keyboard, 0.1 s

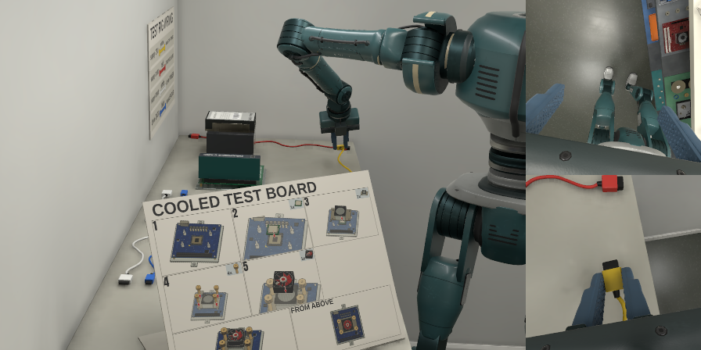R 249 616 2086, 13 87 47, 99 -14 -1, 21. L 555 325 1179, 0 100 0, -88 0 48, 110. Base. Camera 678, 1 33 95, 100 -3 0

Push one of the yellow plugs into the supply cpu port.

R> a12 r1 w2 k2 q5 x21
